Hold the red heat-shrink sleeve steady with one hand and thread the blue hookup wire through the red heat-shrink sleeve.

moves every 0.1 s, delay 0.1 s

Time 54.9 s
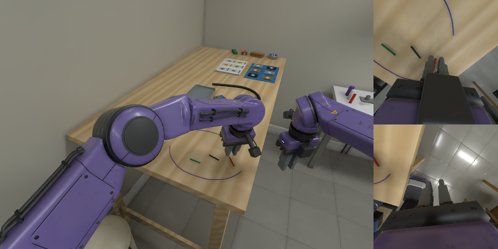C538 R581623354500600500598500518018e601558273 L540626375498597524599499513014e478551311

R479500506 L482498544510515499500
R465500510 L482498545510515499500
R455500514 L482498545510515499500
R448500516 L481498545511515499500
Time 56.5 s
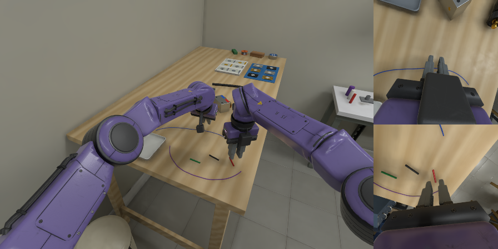C538 R543623366500600500598500518018e569564286 L524623417520584551593501463014e466565320

R499510499
R499517499
R498520499
R499520499
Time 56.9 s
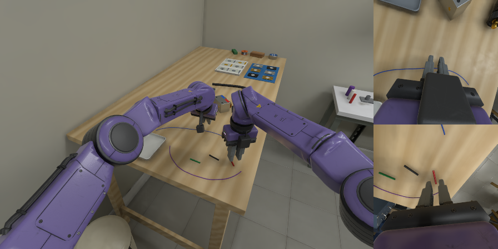C538 R542626366500600500598500518018e570566287 L524623417520584551593500463014e466565321

R500516499
R500510500
R500506500
hold
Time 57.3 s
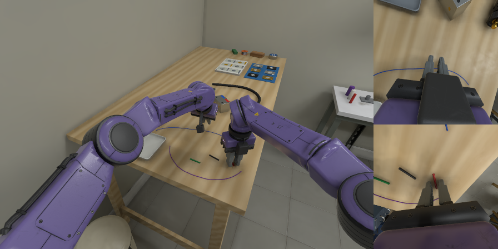C538 R542632366500600500598500518018e570568287 L524623417520584551593500463014e466565320

R500501500
R500501500500500500489
hold
hold
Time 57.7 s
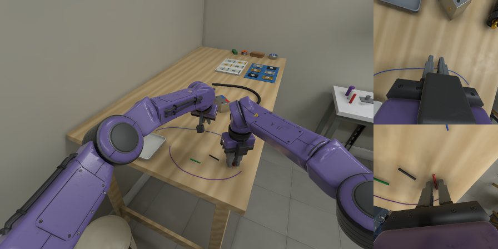C538 R542633366500600500598500518017e570569287 L524623417520584551593500463014e466565321

hold
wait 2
R500494499 L500506500500500499522
R499488497500501502500 L500512500
R496484492499501508500 L500518500
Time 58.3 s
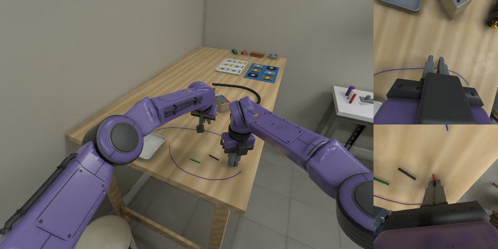C538 R542632366500600500598500518005e570569287 L524624417520584551593500463016e466565321

R493486485498502514500 L500519499e500511503
R490488479498502518500 L500516498500500501500e499509502
R489490476498502521500 L499510496499500501500
R487491474498502523500 L496504490496500502500
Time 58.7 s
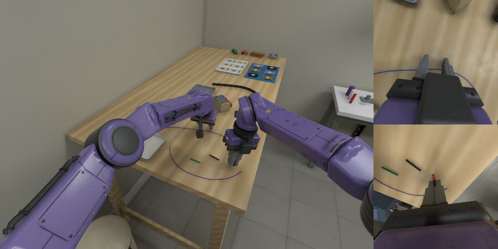C538 R540627361486599499598514516005e580565285 L524630417520584550593500463036e466568321

R488492474497503523500 L492502482492500503500
R488492474497503523500 L488502475489500504500
R488492474497503523500 L486502471488500505500
R488491474497503524500e536517479 L484503468486500505500
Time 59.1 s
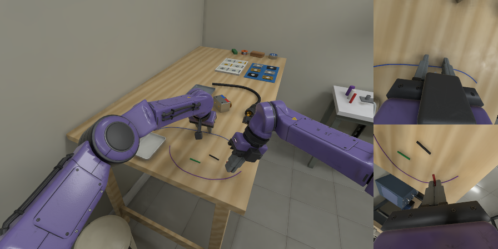C538 R535624352459591497591541512005e596569279 L521631412517588544593500463036e463564321

R488491475497502523500e531520480 L484503467485500506500
R490492478498502520500e526518481 L485503467485500506500
R492494483498502516500 L485503469486500506500
R495496489499501510500 L486503472487500505500
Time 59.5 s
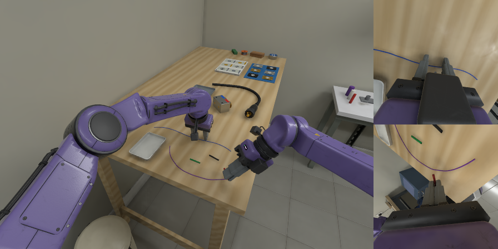C538 R531621343436577497576564509005e607575272 L516632401511595529593500463036e459559321

L488502476489500504500
L492502484492500503500
L496502492
hold
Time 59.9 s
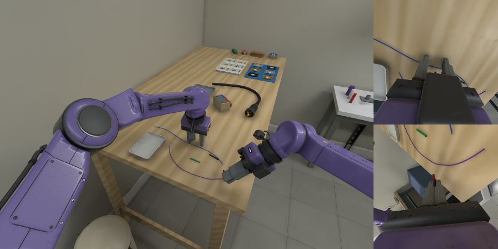C538 R530620340429571497570571507005e610577269 L512632392507598517593500463036e456556321

hold
hold
hold
hold
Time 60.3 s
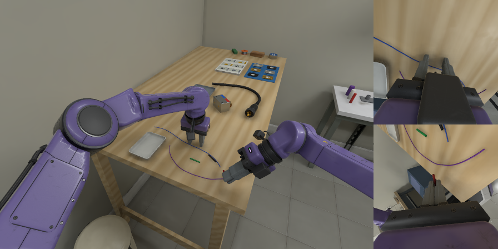C538 R530620341429571497570571507005e610577269 L511632392506599515593500463036e456556321

L500501500
L500500501
L501497503
L502493505
L502487504499496500500
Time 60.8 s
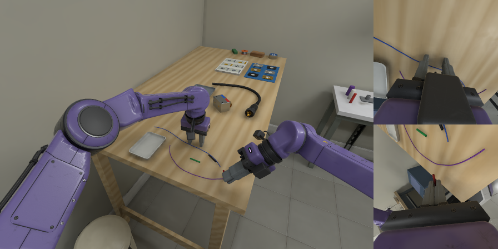C538 R530620341429571497570571507005e610577269 L511632392506599515593500463036e456557321

L503482501499491500484
L502481498498485499500
L503483495498481499500
L503487494497479499500
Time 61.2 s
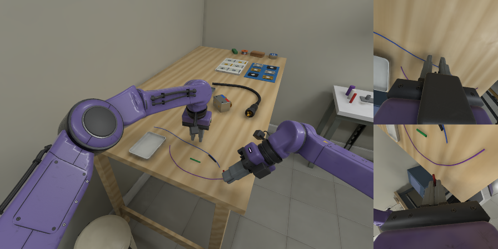C538 R530620341429571497570571507005e610577269 L512626392505599514596499473020e459556320

L503490493497478499500e505495498
L503493492497477500500e504496498
L503494492497477499500
L504496492497478499500
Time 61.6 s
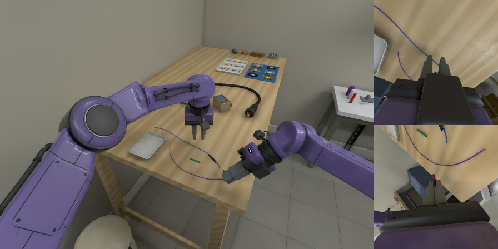C538 R530620341429571497570571507005e610578269 L513623390502599511600498500020e460554319

L503497493497478499500
L503498493497478500500
L503499492497478500500
L504500492497477499500
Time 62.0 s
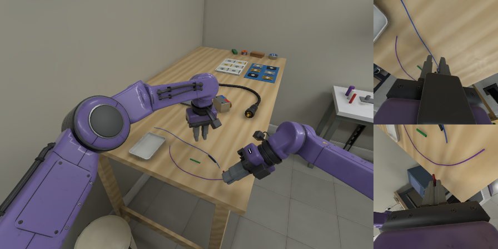C538 R530621341429571497570571507005e610578269 L515622387500600508596497528020e463553318

L504501492497477499500
L503502492497478499500
L503502492497478499500
L503502493497478499500
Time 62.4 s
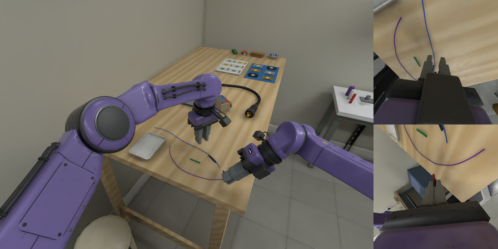C538 R530620341429571497570571507005e610578269 L516622384500600504584498555020e465552317

L504502493498478499500
L503501494498482500500
L502501495498487500500
L501500497499493500500
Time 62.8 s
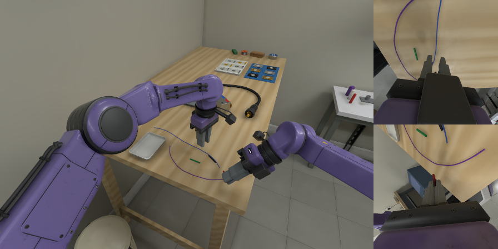C538 R530620341429571497570571507005e610578269 L517623382500600501566499575020e467551316

hold
L500500500
hold
hold
L500505500500499500500
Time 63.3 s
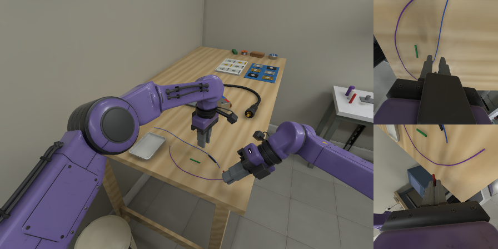C538 R530620341429571497570571507005e610578269 L517623381500600500561500579020e467551316

L500511501500498500500
L500518501500498500500
L500521502500498500500
L501520501e499511503
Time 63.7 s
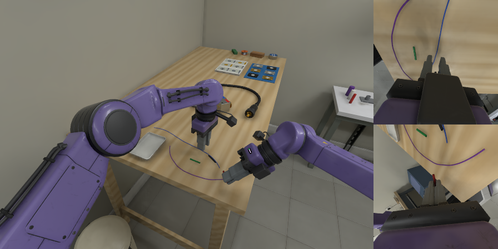C538 R530620341429571497570571507005e610578269 L517627382500600500560500580020e467553317

L501516501
L500510500
L500506500
L500503500
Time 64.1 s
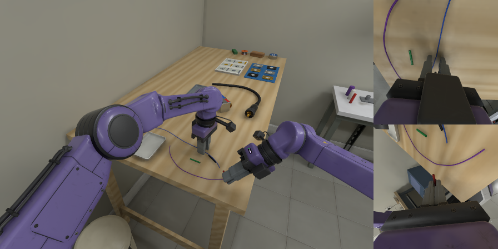C538 R530620340429571497570571507005e610578269 L518633382500600500559500581020e468556318

hold
L500501500500499500500
L500501500500499500497
hold
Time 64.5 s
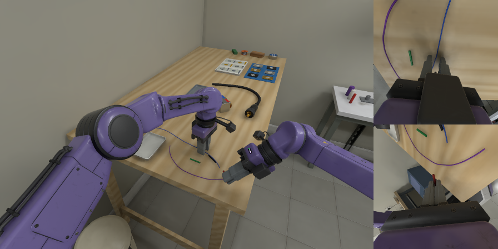C538 R530620341429571497570571507005e610578269 L518633382500600500558500581018e468557318

L499501500500500500497
hold
L499501500500500500497
hold
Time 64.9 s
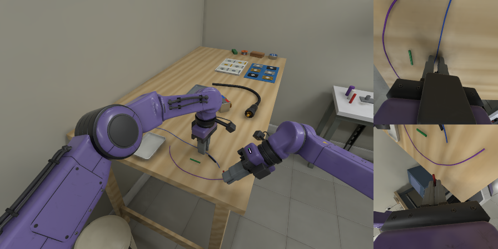C538 R530620341429571497570571507005e610578269 L518633382500600500558500581011e467556318

L500501500500500500497
hold
L500501500500500500497
hold
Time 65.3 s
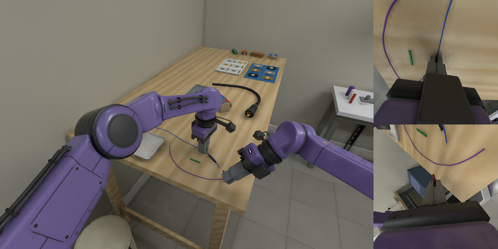C538 R530620341429571497570571507005e610578269 L518633382500600500558499581001e467556318

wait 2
L500499501500500499500
L500496502500501498500
L500490503499501493500
R499500500500500501500 L499486504499501489500
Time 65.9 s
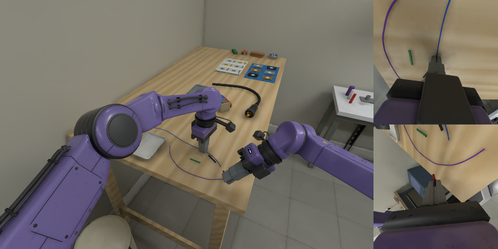C538 R530620341429571497570571507005e610578269 L518632382501600500558499581001e467556318

R496500502500500503500 L498485504499502485500
R492500505500501507500 L496487503499504484500
R486501508501502511500 L495489503499507484500
R482501510501502515500 L494490503499510485500
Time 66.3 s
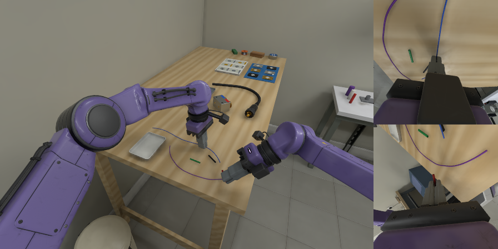C538 R529620341427568497568573507005e610579270 L517627383517598499560490580001e459553319

R481501513501502515500 L493491503499511486500
R484501514501502514500 L493491502499510486500
R488500514501501510500 L494493501499508489500
R494500511 L496495501499506492500
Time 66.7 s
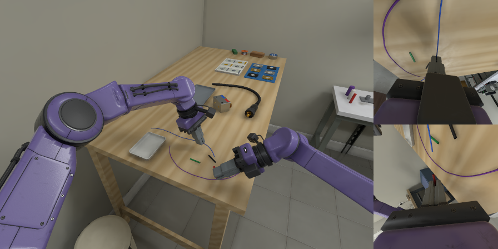C538 R522621346416554500554584507005e607586271 L515624384535594494567480572001e449553321

R497499507 L498497500
L499498500500501498500
L500499500500500499500
hold
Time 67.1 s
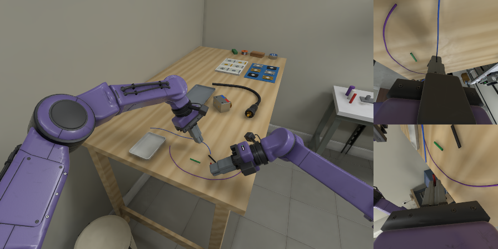C538 R521621349414550500550586507005e605588273 L514623384541591492569475568001e445554321

L500500500
hold
R501497501497500501500 L500500498
R501494501494500501500 L500500497
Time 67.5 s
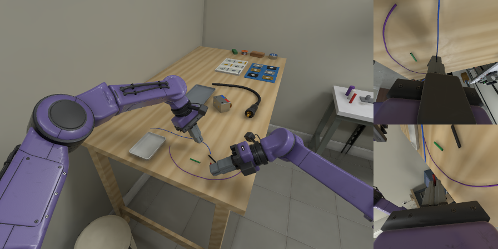C538 R521621349414550500550586507005e605588273 L514623385541591492569475568001e445555321

R501489503489499500500 L500499496
R501487504486498500500 L500499496
R501488505487498500500 L500499496
R501492505491499500500 L500500496
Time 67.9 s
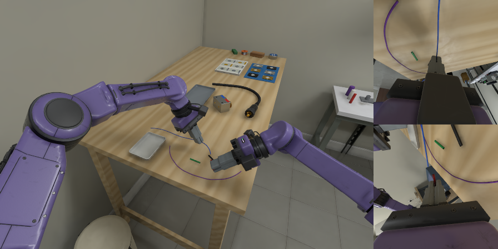C538 R521617350413549492549587496005e601586276 L514622383541591492569475568001e444553321

R500495505 L500500497
R500498504 L500500497
R500500503 L500499498
hold
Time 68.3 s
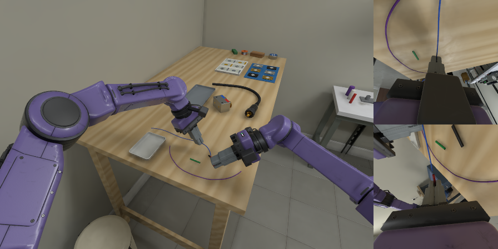C538 R522615352413549489550586491005e597585279 L514622382541591492569475568001e443553321

hold
hold
R499499501
L500500500
R498499501
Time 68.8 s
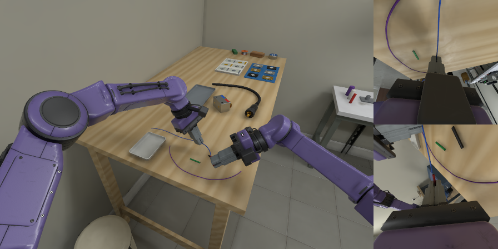C538 R521615352413549489550586491005e597585279 L514622382541591492569475568001e443552321

R499499501
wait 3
R501500500
hold
hold
R501500500
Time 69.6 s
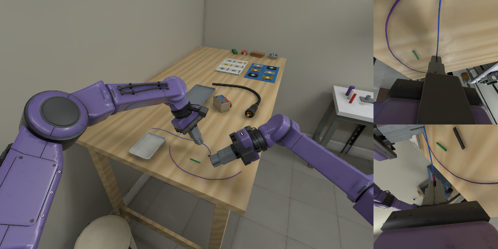C538 R521615352413549489550586491005e596584279 L514622382541591492569475568001e443552321

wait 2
R500500500
hold
L500499499
L500499498
L500499497
L500499496
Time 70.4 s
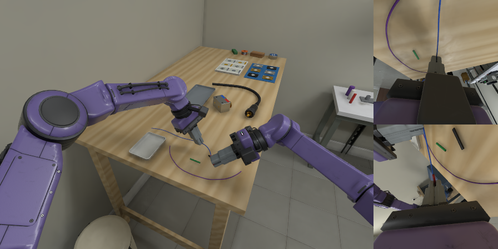C538 R521615352413549489550586491005e596584279 L514622382541591492569475568001e443552320

L500499494
L500499493
L500499493
L500498494
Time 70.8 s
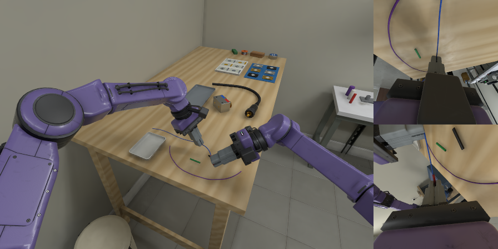C538 R521615352413549489550586491005e596584279 L514622380541591492569475568001e442551320

L500499496
hold
L500500499
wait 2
L500499497e496501500
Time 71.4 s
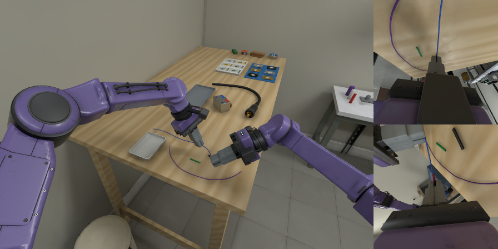C538 R521615352413549489550586491005e596584279 L514622378541591492569475568001e441549319

L500498494501500500500
L501497491
L502496488502500500500
L504496486502502500500
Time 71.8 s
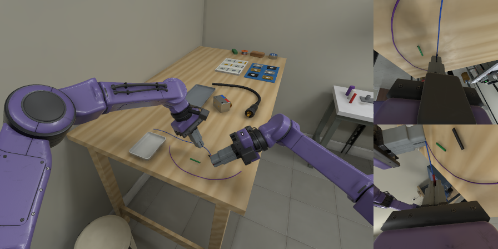C538 R521615352413549489550586491005e596584279 L514621377541591492568474568001e439548319

L505496486502504500500
L506496487502506500500
L506496487502508499500
L507496486502509499500
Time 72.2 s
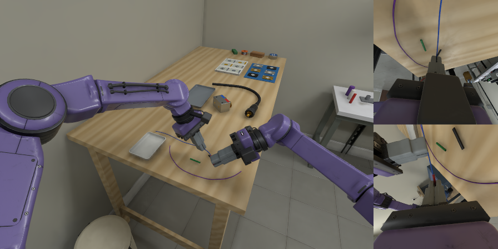C538 R521615353413549489550586491005e596584279 L516620372541591493571473565001e438545317

L507496486502510499500
L507496486502510499500
L507497487503510499500
L506497489502508499500
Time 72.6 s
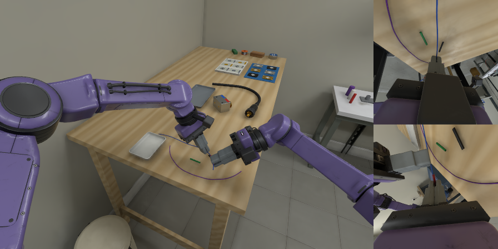C538 R521615352413549489550586491005e596584279 L518618367541591491578470555001e437544316

L505497491502506499500
hold
hold
hold
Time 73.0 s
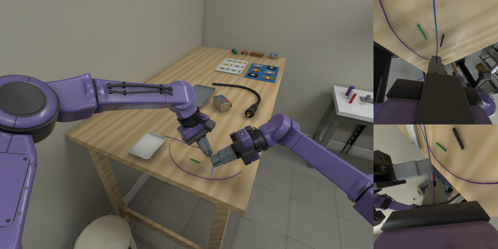C538 R521615352413549489550586491005e596584279 L520617363542590490582468548001e436543316

R500500500499500500511
hold
hold
hold
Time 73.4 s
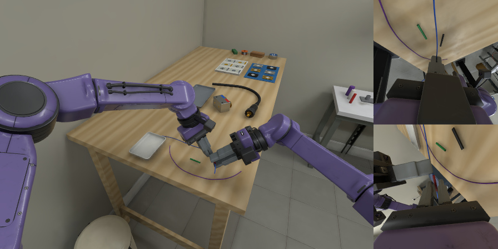C538 R521615353413548488550586490016e596584279 L520617363542590490582468547001e436543316

hold
R501499500
R504497500500500500524
R514491500
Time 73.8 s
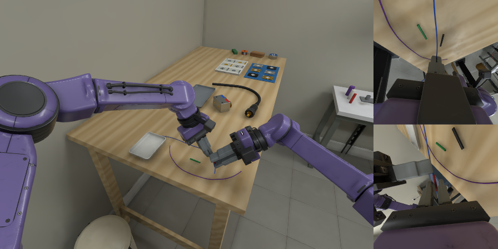C538 R522615353413548488550586490016e596584279 L520617363542590490582468547001e436543316

R524484498 L500500502500499501500
R535476494 L502502510499495502500
R541470489 L504504519499491504500
R545466486 L506507528498486506500
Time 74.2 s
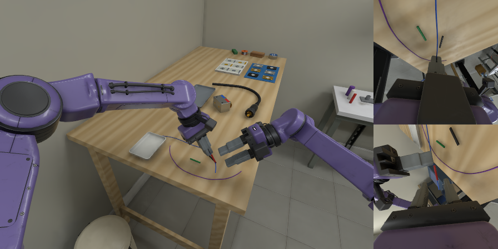C538 R531609351413549489550586490040e600582277 L520618366541591491581469551001e438543316

R545465485 L508508533497484508500
R541468486 L507509537497482509500
R534474488 L507509537497482509500
R522483492 L507511535498482509500
